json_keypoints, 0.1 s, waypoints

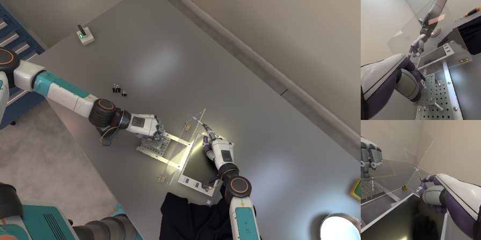R 526 -31 52, -9 57 -82, 71 61 35, 0, tips 33 78 94, 28 118 112, 5 29 74, -8 26 68, -19 29 65. L 410 101 71, 17 -30 -94, -66 67 -34, 0, tips 22 -44 80, 18 -49 119, 6 -36 87, -9 -31 78, -20 -32 71. Camera 362 -181 886, 18 32 -93, 76 -64 -8
{"right": {"points": [536.9, -99.9, 150.1, 519.1, -37.3, 48.7, 533.2, -25.1, 55.8], "thumb": [32.7, 78.2, 94.1], "index": [27.5, 117.6, 112.2], "middle": [5.4, 28.9, 74.1], "ring": [-8.4, 25.7, 68.4], "little": [-19.4, 28.5, 64.7]}, "left": {"points": [389.5, 137.3, 183.1, 403.4, 107.9, 67.1, 416.6, 94.4, 73.9], "thumb": [21.6, -44.4, 80.1], "index": [17.8, -49.3, 119.1], "middle": [5.9, -36.3, 86.9], "ring": [-8.9, -31.3, 78.3], "little": [-19.6, -32.3, 70.9]}}

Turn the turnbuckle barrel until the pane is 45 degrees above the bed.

{"right": {"points": [553.3, -103.5, 160.0, 535.1, -42.7, 57.6, 549.1, -30.1, 64.6], "thumb": [33.3, 77.9, 94.4], "index": [30.0, 107.7, 116.6], "middle": [5.4, 28.6, 74.7], "ring": [-8.7, 25.7, 68.7], "little": [-18.5, 28.7, 64.4]}, "left": {"points": [389.6, 137.3, 174.0, 402.7, 108.1, 57.9, 416.1, 94.8, 64.5], "thumb": [21.4, -45.8, 80.3], "index": [17.8, -51.0, 120.0], "middle": [6.6, -36.6, 87.1], "ring": [-9.0, -31.1, 77.9], "little": [-19.4, -32.3, 71.7]}}
